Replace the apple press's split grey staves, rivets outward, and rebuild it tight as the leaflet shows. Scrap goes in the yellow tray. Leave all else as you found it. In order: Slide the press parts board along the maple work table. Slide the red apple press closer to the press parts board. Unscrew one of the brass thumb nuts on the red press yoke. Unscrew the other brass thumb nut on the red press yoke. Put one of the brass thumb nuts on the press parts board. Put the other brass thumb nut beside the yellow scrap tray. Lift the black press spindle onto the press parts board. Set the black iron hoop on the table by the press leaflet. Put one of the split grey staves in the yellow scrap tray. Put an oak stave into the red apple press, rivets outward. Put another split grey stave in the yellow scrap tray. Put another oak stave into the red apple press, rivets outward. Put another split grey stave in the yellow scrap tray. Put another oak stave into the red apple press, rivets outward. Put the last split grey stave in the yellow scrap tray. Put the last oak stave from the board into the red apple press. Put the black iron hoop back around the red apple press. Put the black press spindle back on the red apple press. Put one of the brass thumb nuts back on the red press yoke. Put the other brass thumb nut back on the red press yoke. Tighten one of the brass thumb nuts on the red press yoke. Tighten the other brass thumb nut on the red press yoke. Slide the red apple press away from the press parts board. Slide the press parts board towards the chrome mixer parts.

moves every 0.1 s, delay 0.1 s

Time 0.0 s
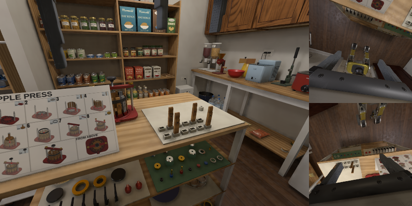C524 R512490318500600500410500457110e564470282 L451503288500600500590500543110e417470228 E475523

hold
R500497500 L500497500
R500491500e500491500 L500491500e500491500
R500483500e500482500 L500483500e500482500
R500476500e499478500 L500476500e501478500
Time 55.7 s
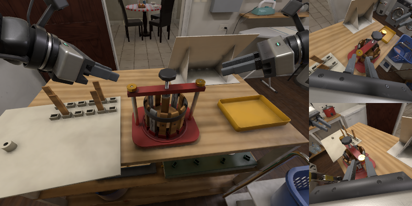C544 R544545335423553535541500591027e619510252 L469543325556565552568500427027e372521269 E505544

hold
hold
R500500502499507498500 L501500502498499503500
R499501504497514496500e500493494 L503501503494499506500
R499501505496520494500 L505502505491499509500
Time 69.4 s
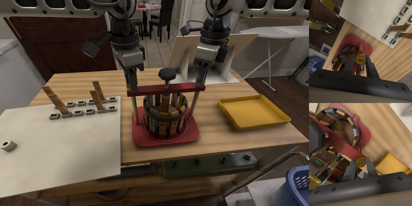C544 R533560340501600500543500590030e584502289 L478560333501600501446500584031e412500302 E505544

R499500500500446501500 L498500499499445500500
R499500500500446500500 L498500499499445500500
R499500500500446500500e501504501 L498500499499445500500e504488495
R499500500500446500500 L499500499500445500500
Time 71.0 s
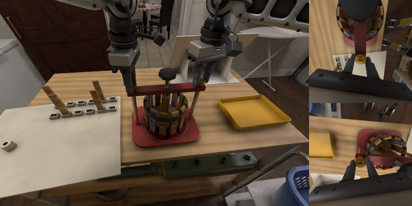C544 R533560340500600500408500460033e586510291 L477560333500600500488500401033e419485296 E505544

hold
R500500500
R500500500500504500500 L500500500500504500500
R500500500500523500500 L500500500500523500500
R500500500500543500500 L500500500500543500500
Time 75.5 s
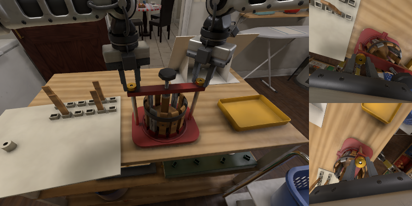C544 R533560340500600500575500433031e581495287 L477560333500600500596500529029e411507304 E505544

R500500501500446500500 L498500501500446500500e501491497
R500500501500446500500 L498500500500445500500
R500500501500446500500e502506502 L498500500500445500500
R499500501500446500500 L498500500500446500500
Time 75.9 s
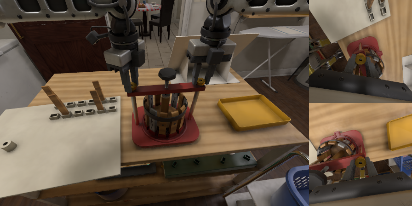C544 R533560340500600500598500520031e583499289 L477560333500600500534500594029e412503303 E505544

R499500501500446500500 L498500500500446500500
R499500501500446500500 L498500500500446500500e502490496
R499500501500446500500 L498500500500446500500
R499500501500446500500 L498500499500446500500
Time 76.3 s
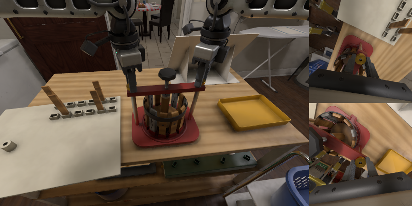C544 R533560340500600500552500585031e584502289 L478560333500600500454500589029e412500302 E505544

R499500500500446500500e502504501 L498500499500446500500
R499500500500446501500 L498500499500446500500
R499500500500446501500 L498500499500446500500
R499500500500446500500 L499500499500446500500e505488495
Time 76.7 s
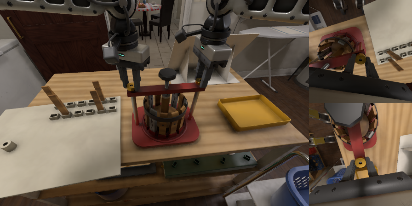C544 R533560340500600500483500599031e585505290 L477560333500600500407500537029e413496301 E505544

R499500500500446500500 L499500499500446500500
R499500500500446500500e501503500 L499500499500446500500
R499500500500446500500 L499500499500446500500
R499500500500446500500 L499500499500446500500
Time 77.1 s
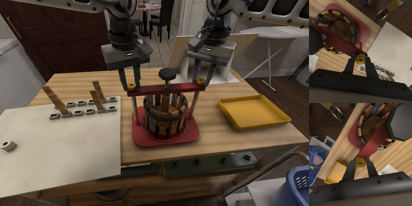C544 R533560340500600500411500546031e585508291 L477560333500600500415500448029e415491299 E505544

R499500500500446500500 L500500499500446500500
R499500500500449500500 L500500499500450500500e508487494
R499500500500468500500 L500500499500469500500
L500500500500489500500
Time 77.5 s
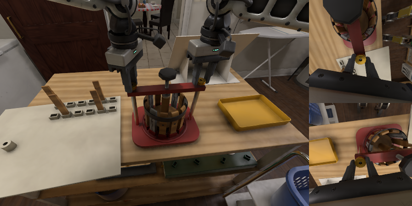C544 R533560340500600500405500468031e586510291 L477560333500600500478500403029e418486296 E505544

hold
hold
R500500500500500500514 L500500500500500500516
hold
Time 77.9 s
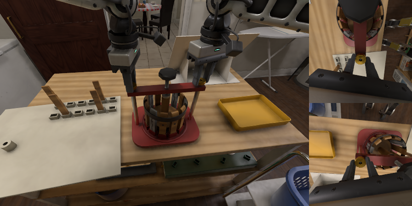C544 R533560340500600500409500460031e586510291 L477560333500600500487500401029e419485296 E505544

hold
hold
R500500500500512500500 L500500500500513500500
R500500500500534500500 L500500500500534500500
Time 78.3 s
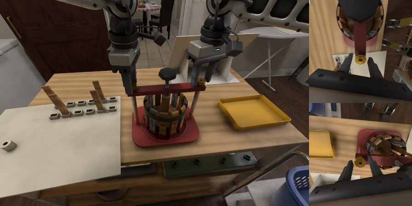C544 R533560340500600500408500462045e586510291 L477560333500600500485500401045e419485296 E505544

R500500500500549500500e499494499 L500500500500549500500
R500500500500554500500 L500500500500553500500
R500500500500554501500 L500500500500554500500
R500500500500554501500e499494499 L500500500500554500500
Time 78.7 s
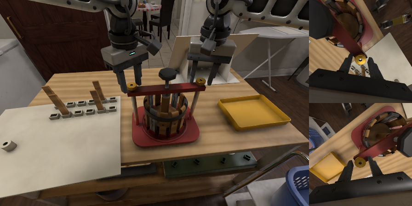C544 R533560340500600500406500533045e586509291 L477560333500600500423500436045e416490298 E505544

R500500500500554500500 L500500500500554500500
R500499500500554500500 L500500500500554500500e497508503
R500500500500554500500 L499500500500554500500
R500500500500554500500e498492498 L500500500500554500500
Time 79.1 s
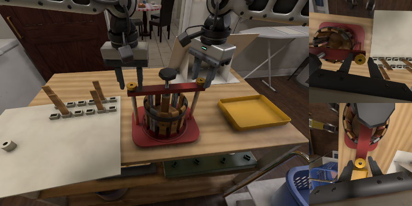C544 R533560340500600500460500591045e585506290 L477560333500600500401500513045e414495300 E505544

R500500500500554500500 L500500500500554500500
R500500500500554500500 L500500500500554500500
R500500500500554500500 L500500500500554500500
R500500500500554500500e498491498 L500501500500554500500e499506502
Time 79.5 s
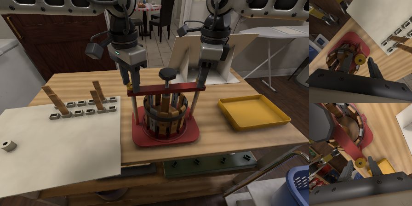C544 R533560340500600500540500592045e585503290 L477560333500600500442500581045e412499302 E505544

R500500500500554500500 L500500500500553500500
R500500499500553500500 L500500500500553500500
R500500500500553500500 L500500500500554500500
R500500500500554500500e496490497 L500500500500554500500
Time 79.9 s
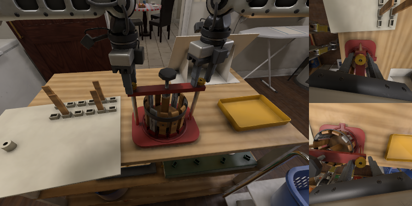C544 R533560340500600500594500534045e584500289 L477560333500600500520500598045e412503303 E505544

R500500500500554500500 L500500500500554500500
R500499500500554500500 L500500500500554501500e499504501
R500500500500554500500 L500500500500554500500
R500500500500554500500 L500500500500554500500
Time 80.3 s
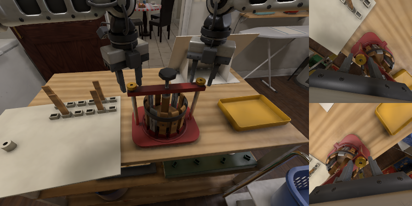C544 R533560340500600500593500463045e582496288 L477560333500600500579500561045e411506304 E505544

R500500500500554500500 L500500500500554500500
R500500500500554500500e493488497 L500500500500554500500e501504502
R500500500500554500500 L500500500500554501500
R500500500500554500500 L500500500500554500500
